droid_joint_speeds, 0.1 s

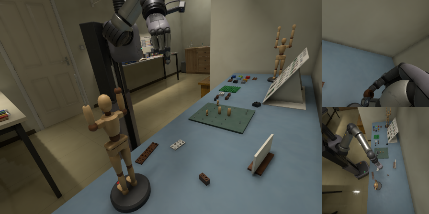R joints 133 -7 -68 111 67 -30 -20, 364 -507 1096, 4 3 -100, 23 -97 -2, 5, tips 13 26 105, 13 51 106, 5 37 56, -8 35 49. Torso joints 827. Base. Camera 432 -922 1143, -22 89 -40, 98 19 -12

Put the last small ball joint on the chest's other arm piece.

[-0.57, 0.09, -0.63, -0.40, -0.50, -0.63, 1.42, 1.00, 0.000, 0.000, 0.000, 0.000, 0.000, 0.000, 0.000, 0.000, 0.000, 0.000, 0.000, 0.000, 0.000, 0.000, 0.000, 0.00]
